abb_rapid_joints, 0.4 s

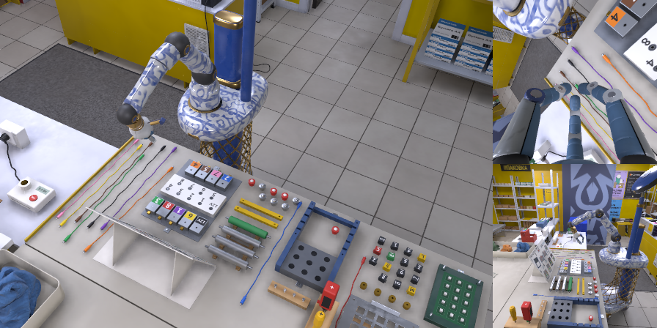R joints -7 33 -12 88 0 89 -13, 441 -30 1044, -51 -8 -86, 85 14 -52, 13, tips 0 -15 147, 12 7 147, -12 8 147. Torso joints 573. Base. Camera 1536 928 2382, -62 -29 -72, -46 88 4
MoveAbsJ [-7.4,33.4,-12.0,88.4,-0.5,89.1,-13.4], vmax, fine, tool0;
g_MoveTo 13.1;
Set_thumb [0.0,-14.8,146.8];
Set_index [12.4,7.3,146.7];
Set_middle [-12.3,7.5,146.7];
Set_torso [572.8];
Set_base [0.0,0.0,0.0];

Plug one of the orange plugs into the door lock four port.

MoveAbsJ [-6.1,43.5,-12.1,83.2,6.9,89.9,-4.6], vmax, fine, tool0;
g_MoveTo 13.7;
Set_index [12.7,7.9,147.0];
Set_middle [-12.7,7.9,146.9];
Set_base [0.1,-0.1,0.0];
